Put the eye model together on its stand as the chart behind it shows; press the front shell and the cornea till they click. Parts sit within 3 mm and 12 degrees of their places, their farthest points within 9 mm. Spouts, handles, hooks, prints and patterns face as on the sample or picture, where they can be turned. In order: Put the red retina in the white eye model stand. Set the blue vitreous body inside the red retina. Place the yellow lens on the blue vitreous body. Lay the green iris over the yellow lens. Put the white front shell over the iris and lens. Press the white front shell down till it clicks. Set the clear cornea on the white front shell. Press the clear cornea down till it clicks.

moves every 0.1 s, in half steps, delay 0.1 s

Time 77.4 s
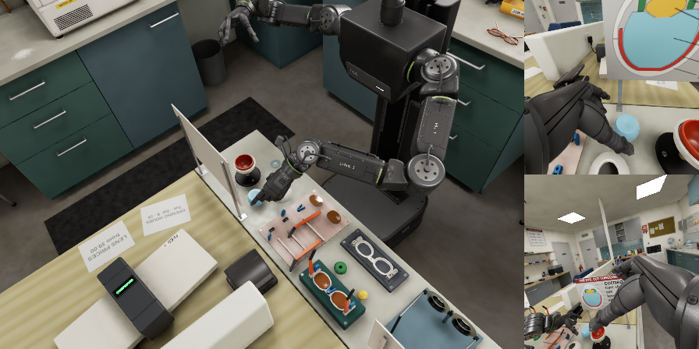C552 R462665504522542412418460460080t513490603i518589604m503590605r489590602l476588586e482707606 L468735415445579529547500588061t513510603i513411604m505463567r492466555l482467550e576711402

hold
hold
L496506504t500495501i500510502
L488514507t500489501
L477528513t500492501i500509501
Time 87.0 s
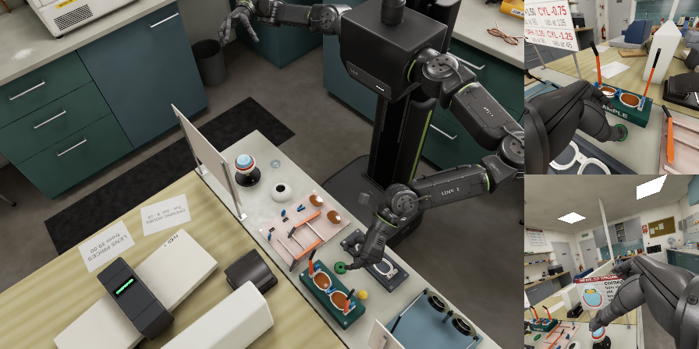C552 R463665504522542412418460460080t513490603i518589604m503590605r489590602l476588586e482707606 L528738355436577506509500600024t513486605i513436605m505464563r491466555l482467550e629696400

L565522423
L546520446
L525514471
L513508487
hold
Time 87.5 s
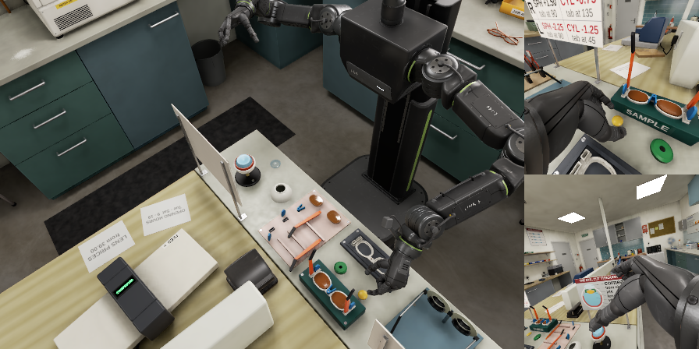C552 R463665503522542412418460460080t513490603i518589604m503590605r489590602l476588586e482707606 L537742344435576504506500600024t513486605i513436605m505464563r491466555l482467550e632696401

hold
L502500502
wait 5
L500498502
L500498504
hold
hold
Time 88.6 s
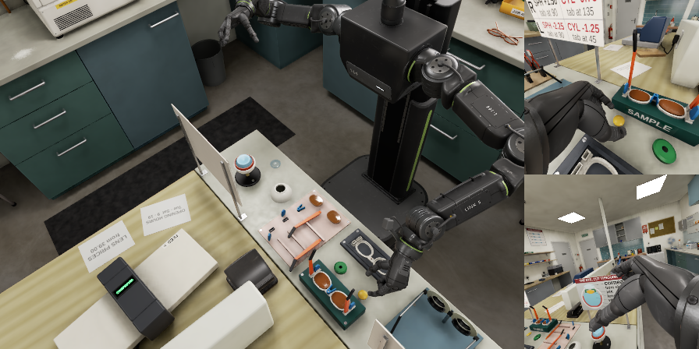C552 R463665503522542412418460460080t513490603i518589604m503590605r489590602l476588586e482707606 L537742344436576504506500600024t513486605i513436605m505464563r491466555l482467550e632696401

L500498502
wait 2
L494506498500494492500
L486514491501486482500
L479522487501478474500
L477528485499474470500
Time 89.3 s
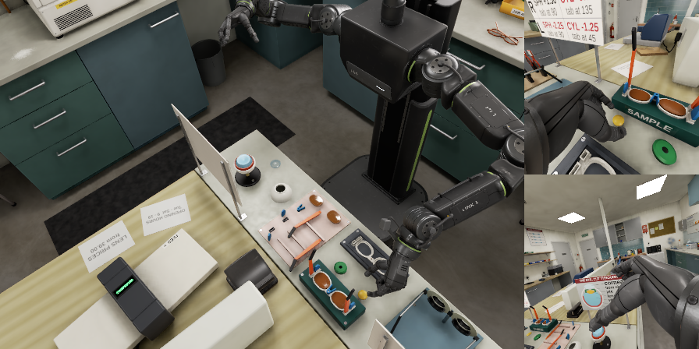C552 R463665504522542412418460460080t513490603i518589604m503590605r489590602l476588586e482707606 L536743343440580502502499600024t513486605i513436605m505464563r491466555l482467550e628697400

L480532489499478472500
L488536494499482478500e447508486
L494532498
L498526500
hold
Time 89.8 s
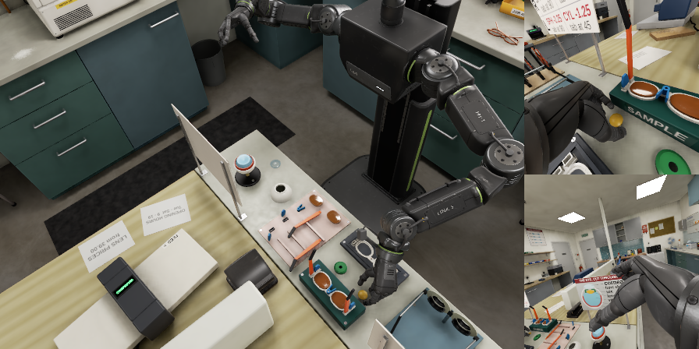C552 R462665503522542412418460460080t513490603i518589604m503590605r489590602l476588586e482707606 L533751341453588495489500599024t513486605i513436605m505464563r491466555l482467550e619699397

L502508500
hold
Lt499494500i499505500
Lt499489500i500511500
Lt499488500i500512500
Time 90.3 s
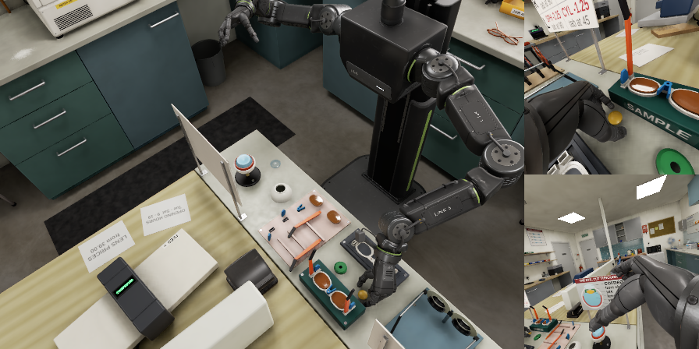C552 R463665504522542412418460460080t513490603i518589604m503590605r489590602l476588586e482707606 L533752341453588495488500599021t513484605i513437605m505464563r491466555l482467550e619699397

Lt499493500i500508500
Lt499496499i500504499m500500499r500500499l500500499
Lt499497499m500500498r500500498l500500498
Lt499495499i500506499
Lm500500498r500500498
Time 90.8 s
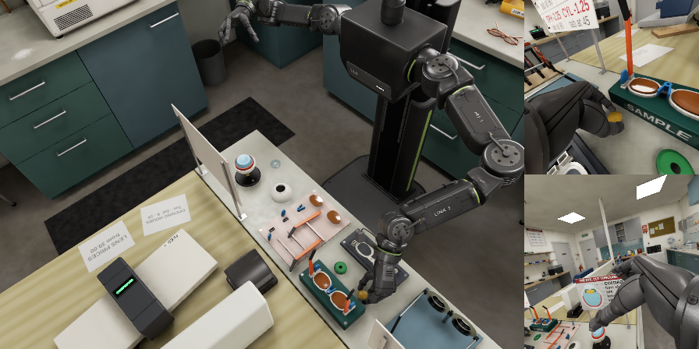C552 R462665504522542412418460460080t513490603i518589604m503590605r489590602l476588586e482707606 L533752341453588494488500599011t514477605i513444606m505463561r491466554l482467548e619699397

L502504502
hold
hold
L502494502
L500484504
L491466516
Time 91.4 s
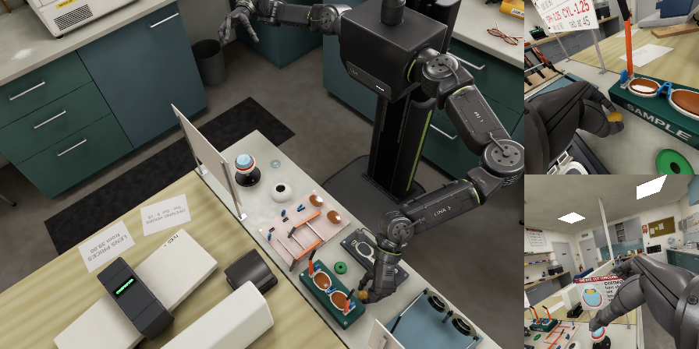C552 R462665503522542412418460460080t513490603i518589604m503590605r489590602l476588586e482707606 L533751341453588494488500599010t513477605i512445606m505463560r491466553l482467548e619699397

L481448531500502500500m500500499l501500499
L462440558500508500500t500497499i500503499
L443438582500514500500
L426442601500520500500t500501500i500499500m500500503r500500503l500500503
L419450611500526500500t500500501i500501500m500500502r500500502l500500502e464490493
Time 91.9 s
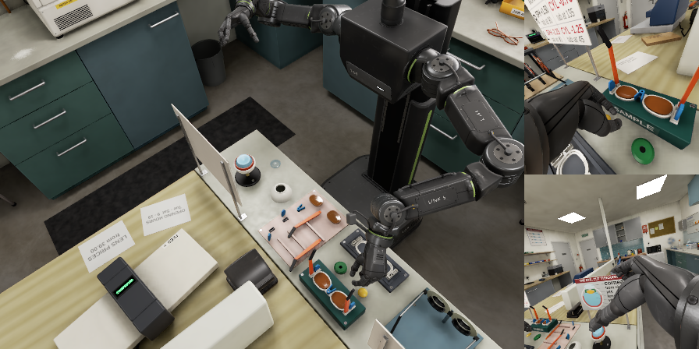C552 R463665504522542412418460460080t513490603i518589604m503590605r489590602l476588586e482707606 L524740352453588497494500600003t513472604i513450605m506464560r492466553l482467548e617697397

L415456615500528500500t500499500m500500501r500499500l500500501e454490492
L415462617500530500500t500499500m500500499l500500499e448488492
L415464619500530500500i500500501m500500502r500500501l500500501
L415468619502530500500t500498500i500501500m500500501l500500501
L415470621502530500500m499500500r500501500l501500500
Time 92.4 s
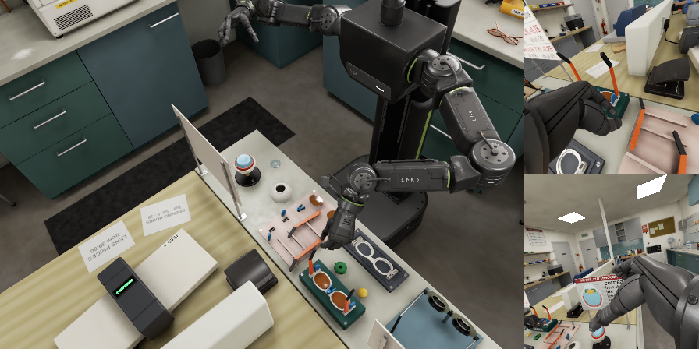C552 R462665504522542412418460460080t513490603i518589604m503590605r489590602l476588586e482707606 L506732376454588506514500599001t513471604i513451605m506464562r492466555l482467550e606695395

L415474619502530500500t500500501i500499500m500500501r500500501l501500500
L421478609500528500500i500499501m500500501
L449484574t500501500
hold
L496496512
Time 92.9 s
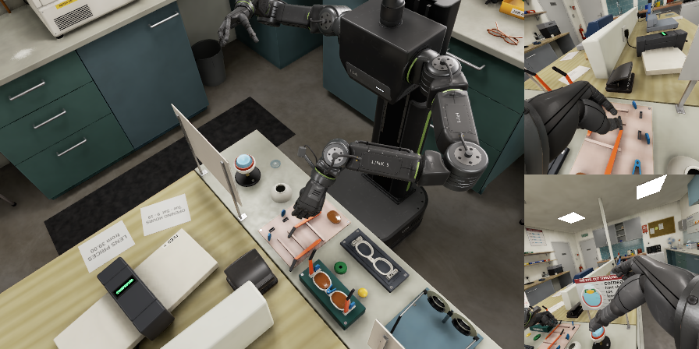C552 R462665504522542412418460460080t513490603i518589604m503590605r489590602l476588586e482707606 L492729394456589514529500596001t513471604i513450606m505464562r492466556l483467550e594695395

hold
hold
hold
L510500490t500502500i500498499e510492500
L523502477t500508500i499492499
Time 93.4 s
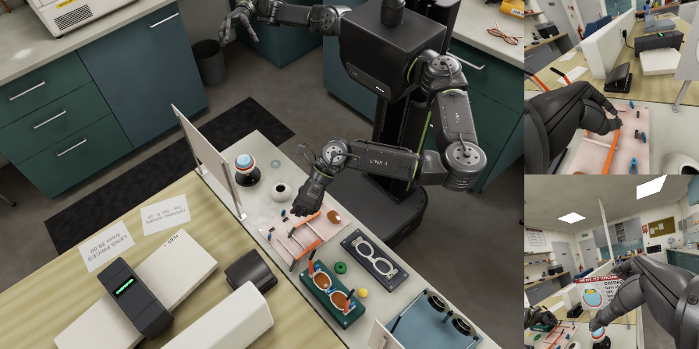C552 R462665504522542412418460460080t513490603i518589604m503590605r489590602l476588586e482707606 L492729395456588514530500595002t513471604i513450606m505464562r492466556l483467550e594695395

L542504454500498502500t500513500i499487500
L559510436500494504500t500512500i499488500
L573512419500492504500
L582514407502492506500i500497500
L588514400502490506500
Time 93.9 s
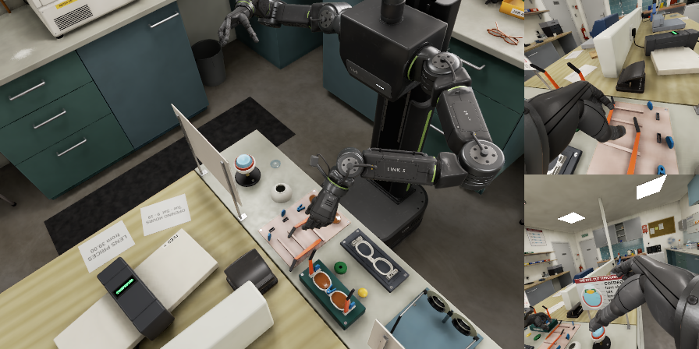C552 R462665504522542412418460460080t513490603i518589604m503590605r489590602l476588586e483708606 L503730382453588513527500596023t513485604i512436605m505464562r492466556l483467550e606695395

L590516398502490508500
L590518398502490506500
L590520400500490506500
L590520400500490506500
L590522400500490508500
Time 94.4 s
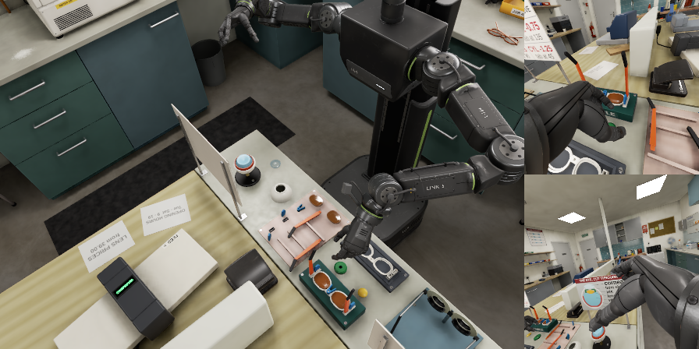C552 R462665504522542412418460460080t513490603i518589604m503590605r489590602l476588586e482708606 L521734361449585510520500598023t513485604i513436605m505464562r492466556l483467550e623695398

L586524404502490506500
L580526409502490506500
L567528425
L552526442
L533520465
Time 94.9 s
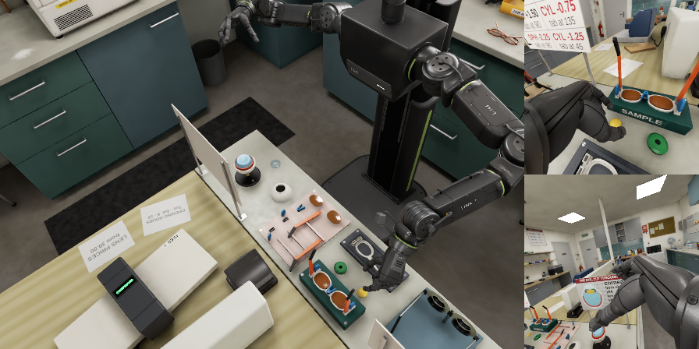C552 R463665503522542412418460460080t513490603i518589604m503590605r489590602l476588586e482708606 L536740344445583509515500599023t513485604i513436605m505464562r492466556l483467550e630695400

L517512483
L508506494
hold
hold
hold
L486508503
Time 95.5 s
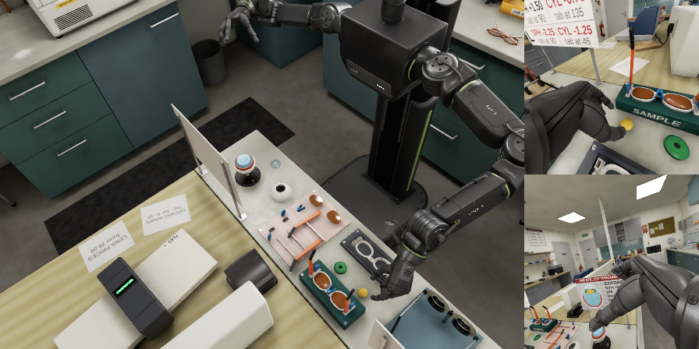C552 R463665503522542412418460460080t513490603i518589604m503590605r489590602l476588586e482708606 L539742341445583508515500599023t513485604i513436605m505464562r492466556l483467550e630695401

L474520507e476504491
L468538507
L472548505500498502500
L482548505
L492538504
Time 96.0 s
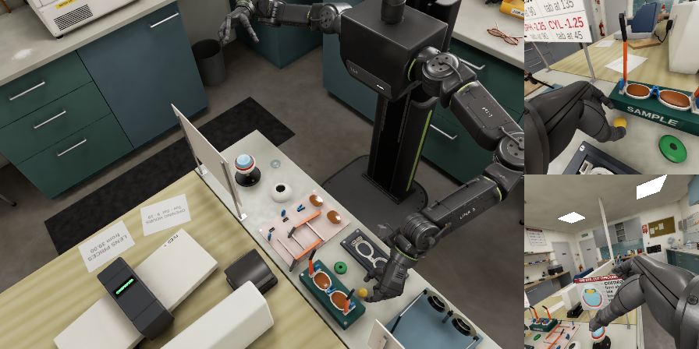C552 R462665503522542412418460460080t513490603i518589604m503590605r489590602l476588586e482708606 L534748342445583508514500599023t513485604i513436605m505464562r492466556l483467550e625697399

L500522502
L500510502
hold
hold
hold
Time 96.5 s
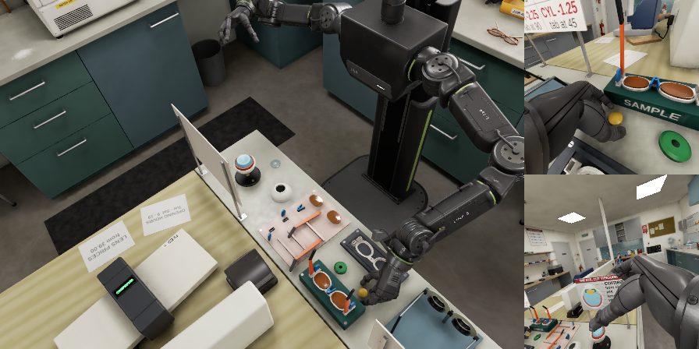C552 R463665504522542412418460460080t513490603i518589604m503590605r489590602l476588586e482708606 L533752342444583508514500599023t513485604i513436605m505464562r492466556l483467550e624698399

Lt500497500i500503500
Lt500491500i500508500
Lt499488500i500512500
Lt499489500i500512500
L502502502t500498499i500504499m500500499r500500499
Lt500499499i500503498m500500498r500500498l500500499
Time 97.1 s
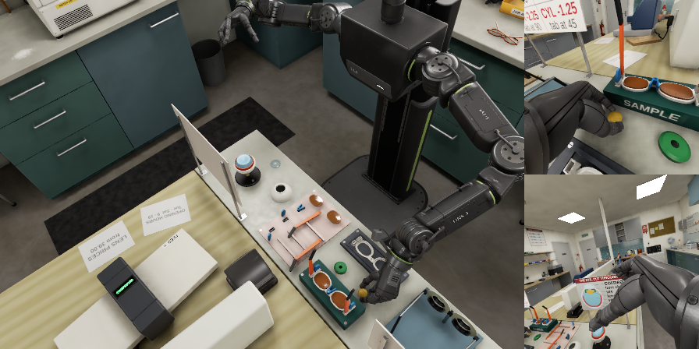C552 R463665504522542412418460460080t513490603i518589604m503590605r489590602l476588586e482708606 L533751342444583508514500599011t513477605i513443606m505464562r492466555l483467550e624698399

Lm500500498l500500498
Lm500500498r500500498
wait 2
L502496502
L502490502
L502484502
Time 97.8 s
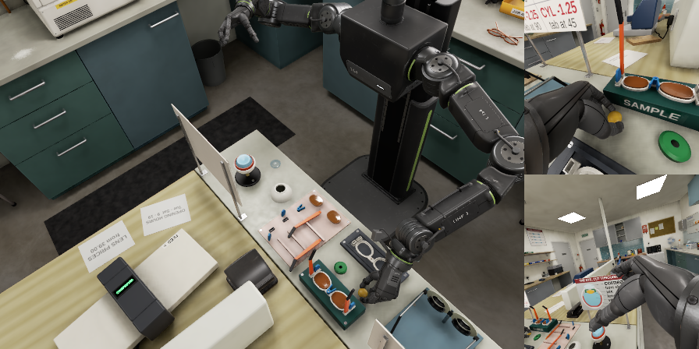C552 R462665504522542412418460460080t513490603i518589604m503590605r489590602l476588586e482708606 L533752342444583508514500599011t513477604i512443605m505464560r492466553l482467548e624698399

L502478502i501502500m500500499
L502480502
L502484502
L502490500i500502500
hold
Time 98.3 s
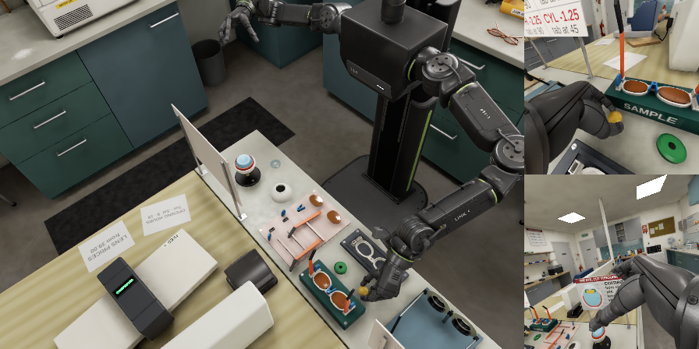C552 R463665504522542412418460460080t513490603i518589604m503590605r489590602l476588586e482708606 L533748342444583508514500599012t513477604i513443605m505464559r492466553l482467548e625697399

hold
L500498502
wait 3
L502488502
L500478506
L489466520
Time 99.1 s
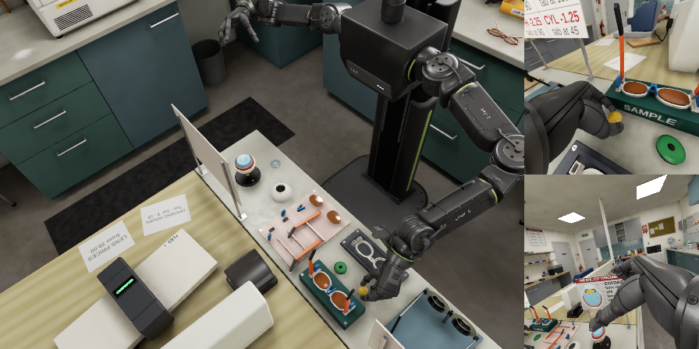C552 R462665503522542412418460460080t513490603i518589604m503590605r489590602l476588586e482708606 L533747342444583508514500599012t513477604i513443605m506464559r492466553l482467548e625697399

L474460537498502500500
L453456564498506500500
L436456585500508500500
L424460603500512500500e470496491
L419462613500514500500e458494488
